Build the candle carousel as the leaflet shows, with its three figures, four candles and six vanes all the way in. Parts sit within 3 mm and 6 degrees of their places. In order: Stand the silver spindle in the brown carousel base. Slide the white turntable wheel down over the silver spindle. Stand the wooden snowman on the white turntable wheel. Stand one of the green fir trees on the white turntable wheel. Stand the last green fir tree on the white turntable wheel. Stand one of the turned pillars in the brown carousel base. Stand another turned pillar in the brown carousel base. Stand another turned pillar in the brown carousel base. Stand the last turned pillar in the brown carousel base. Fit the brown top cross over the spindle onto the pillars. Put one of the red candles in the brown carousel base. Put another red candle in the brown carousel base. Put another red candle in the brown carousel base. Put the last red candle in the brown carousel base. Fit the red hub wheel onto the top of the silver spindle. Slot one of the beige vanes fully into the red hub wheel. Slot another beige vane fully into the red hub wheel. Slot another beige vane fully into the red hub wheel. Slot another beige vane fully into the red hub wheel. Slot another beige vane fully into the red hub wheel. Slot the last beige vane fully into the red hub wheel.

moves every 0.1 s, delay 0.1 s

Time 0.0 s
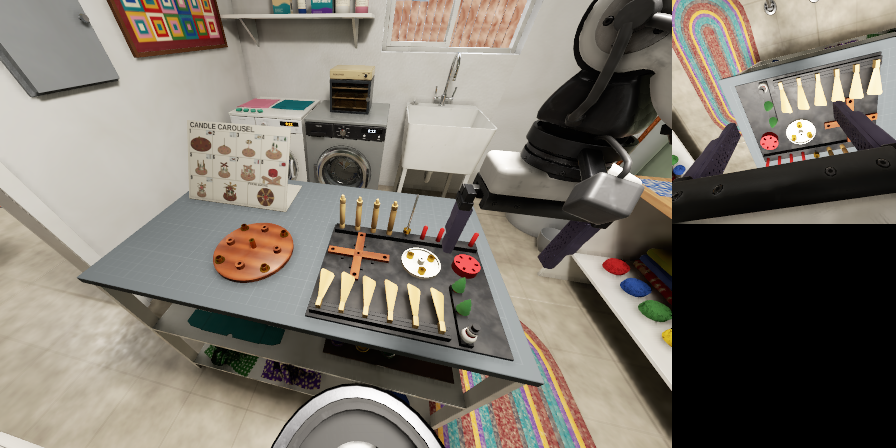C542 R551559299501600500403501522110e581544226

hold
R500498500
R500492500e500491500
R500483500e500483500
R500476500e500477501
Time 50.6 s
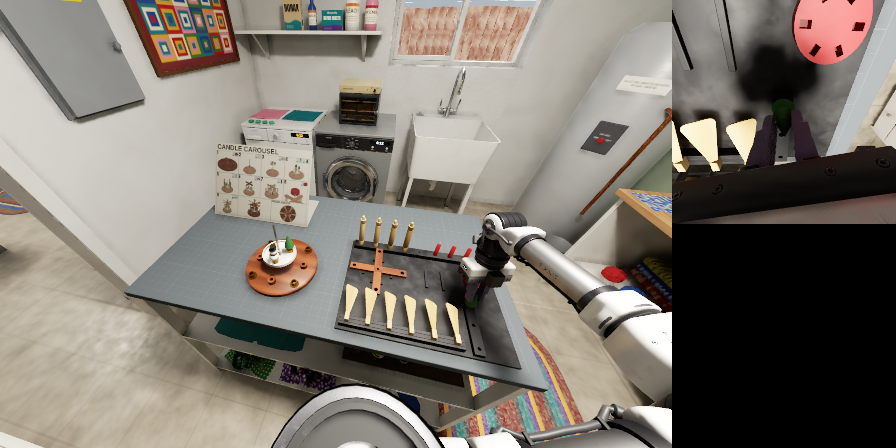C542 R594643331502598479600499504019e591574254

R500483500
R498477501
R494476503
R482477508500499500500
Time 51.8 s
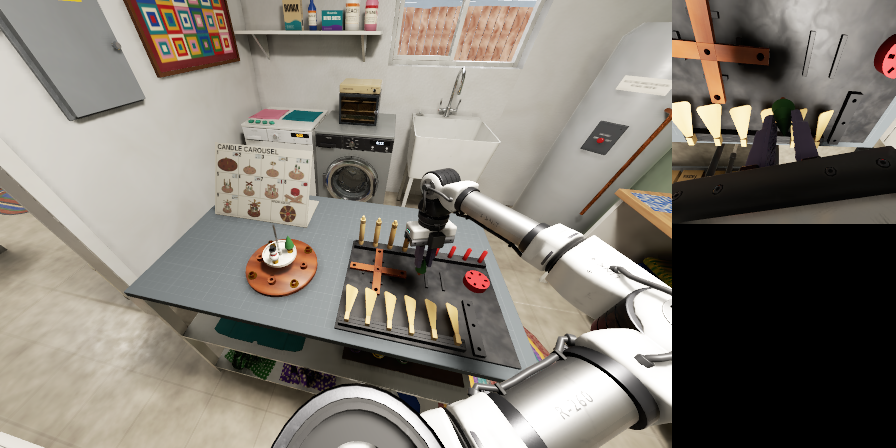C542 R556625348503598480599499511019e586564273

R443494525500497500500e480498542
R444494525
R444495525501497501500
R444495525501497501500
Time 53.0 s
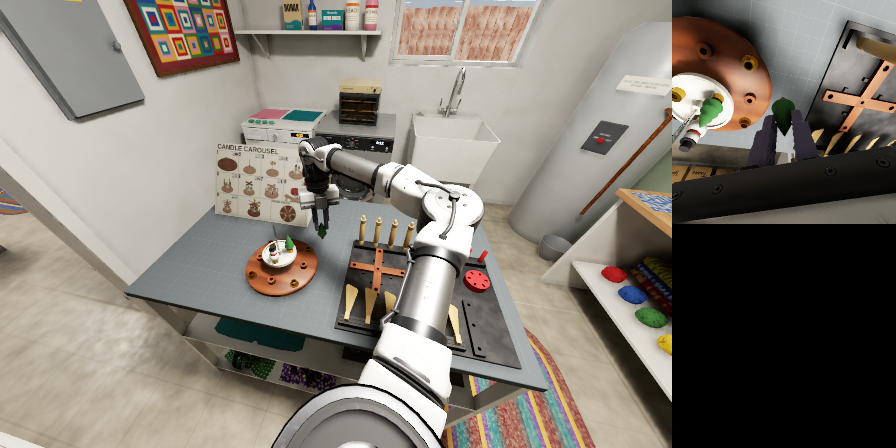C542 R485619380506598481597499523019e545563323

R442499519501497500500
R444500511501497500500
R448502502
R455505490500498501500
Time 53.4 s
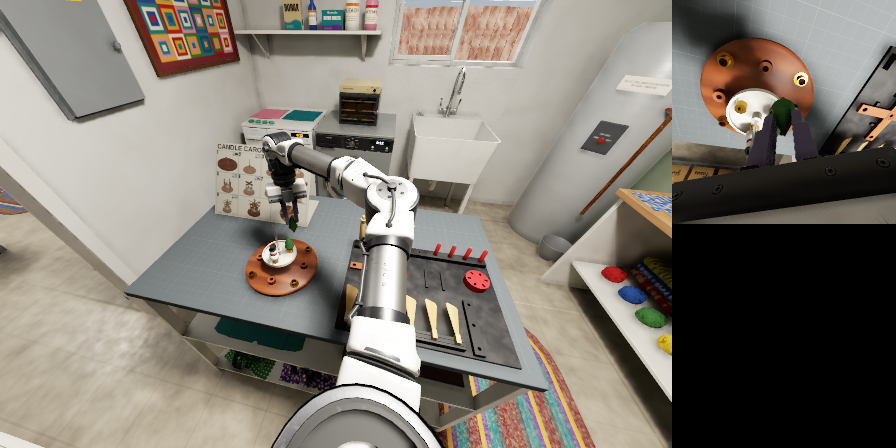C542 R461618386507598481596499527019e523564332

R463508480500498501500
R476508478
R487506481500499500500
R495503489
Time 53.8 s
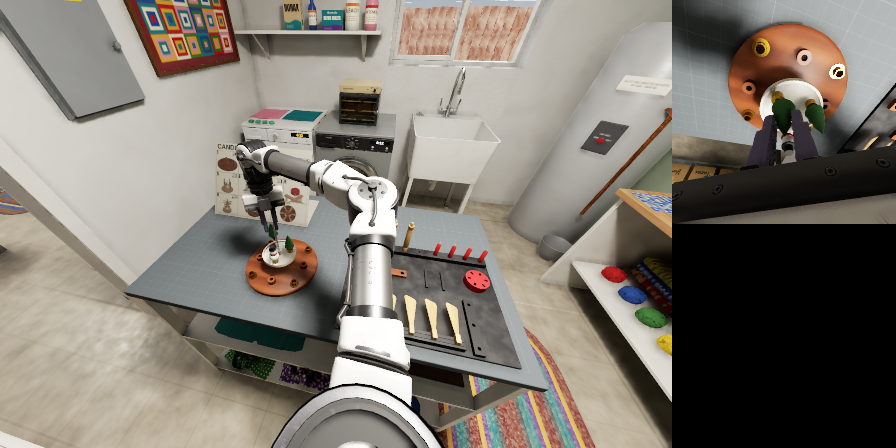C542 R448621379507598482596499529019e515565334

hold
hold
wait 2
R500501500
R500503500500500502500
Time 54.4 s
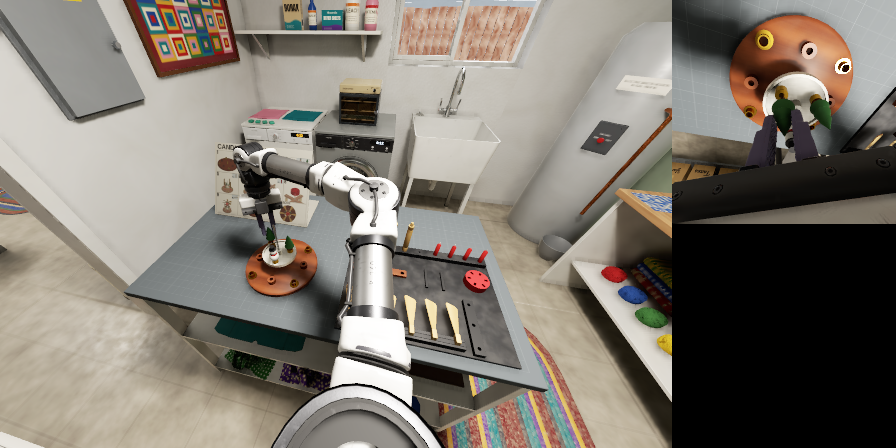C542 R447622377507598482596499530019e516565334

R500505500499501503500
R500505500499501503500
R500505500
R500505500
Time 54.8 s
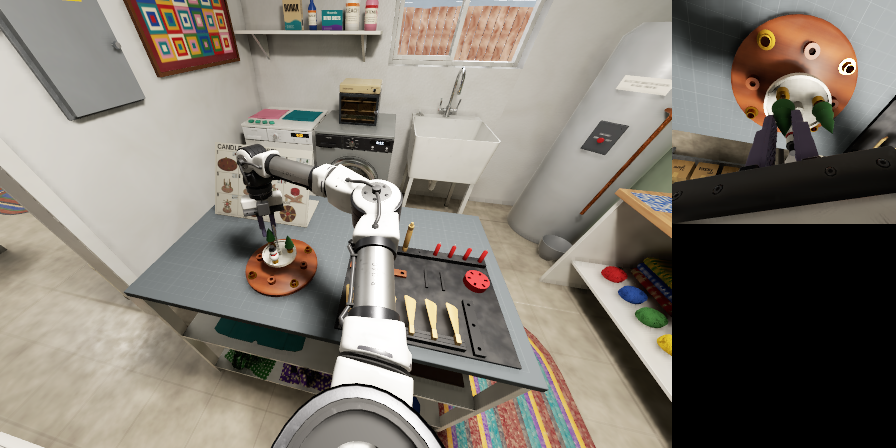C542 R447623377503598481596502529019e517567334

R500506500
R500506500
R500506500
R500506500
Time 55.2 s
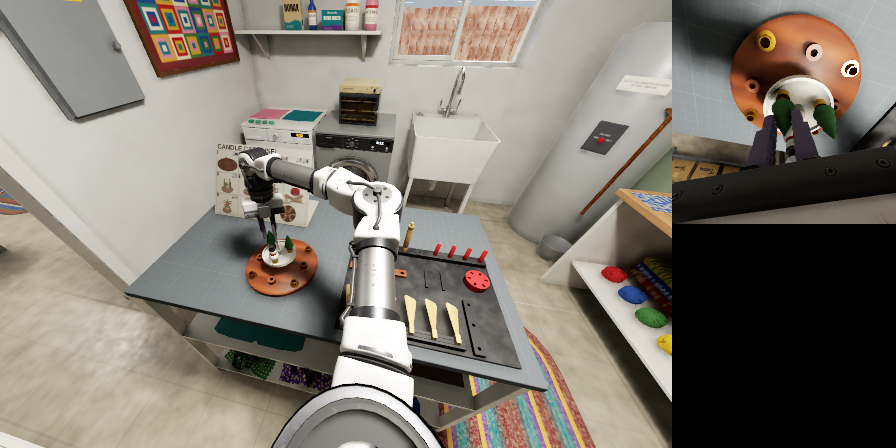C542 R447626377503598481596503529019e517568334

R500506500
hold
R500501500500500500515
hold
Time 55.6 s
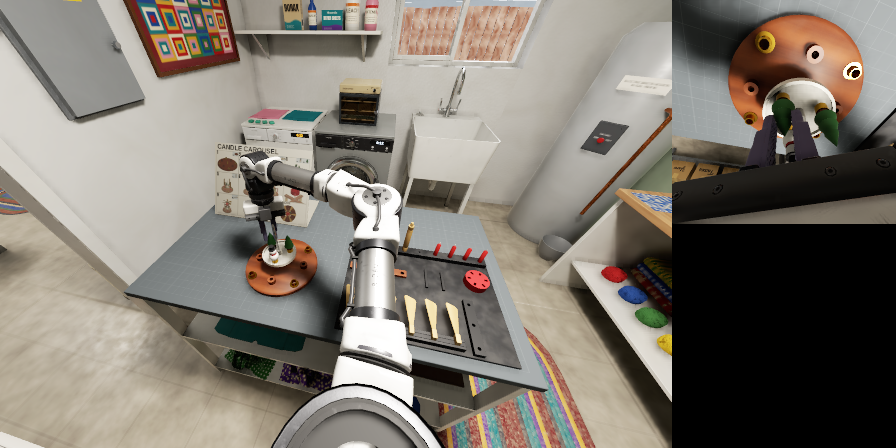C542 R447628377503598481596503529019e517569334

hold
hold
hold
hold
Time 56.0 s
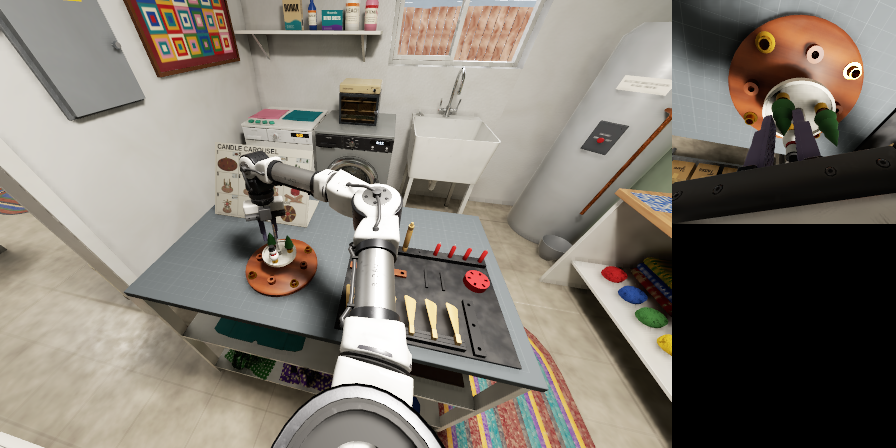C542 R447628377503598481596503529029e517569334

hold
hold
R500489502
R500477505
R503470507
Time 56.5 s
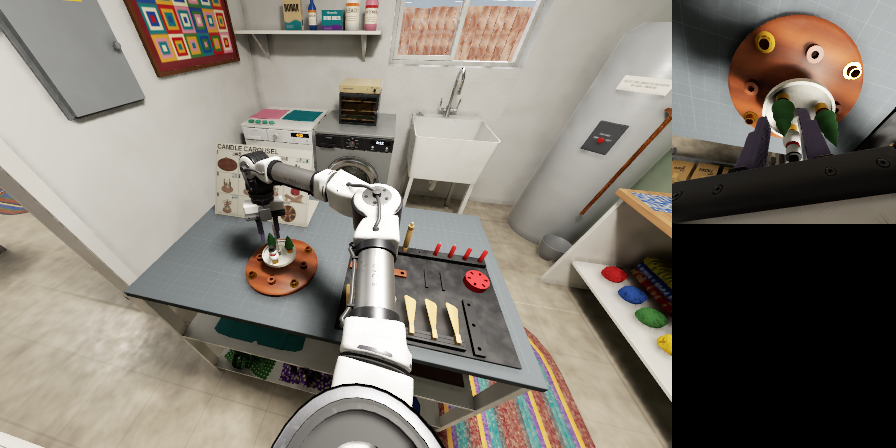C542 R447626377503598481596503529034e517568334

R509471509502500501500
R522475512503500501500
R536481514503500500500
R549487514503500500500
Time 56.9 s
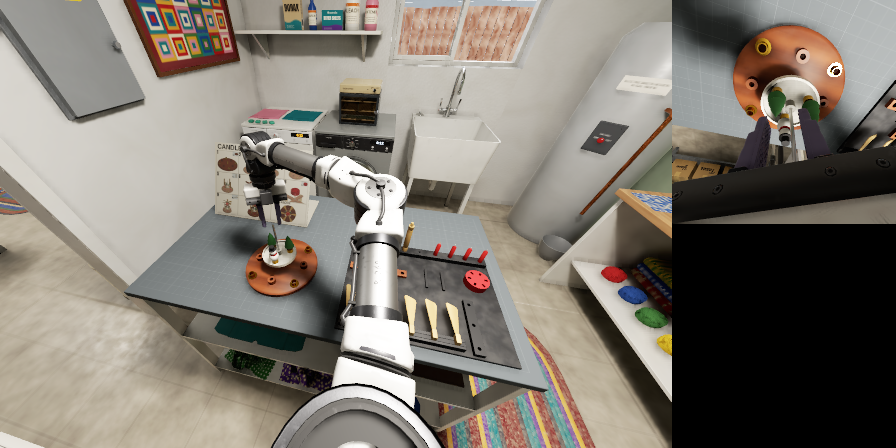C542 R451615381502599483596503529034e519563333

R557491513504500501500
R561493512505500501500
R561495511505500501500
R561497510505500500500
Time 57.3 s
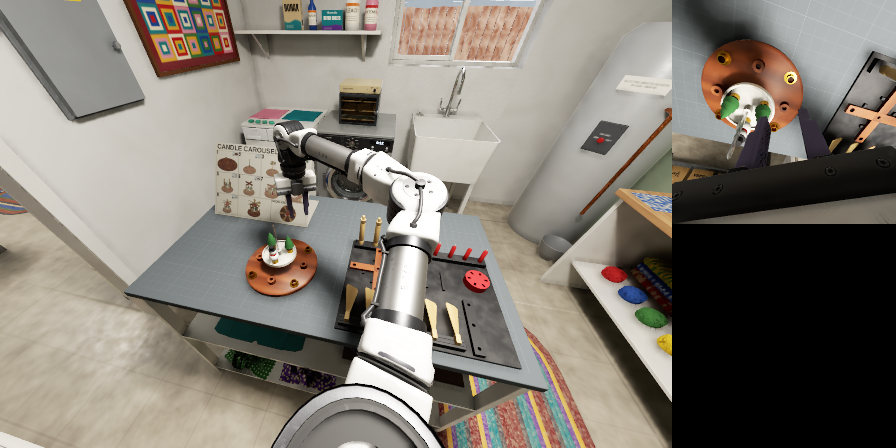C542 R474610386501599489596502529034e534560327

R562498509504500500500
R562499509504500500500
R560501508504500501500
R556506507504500501500
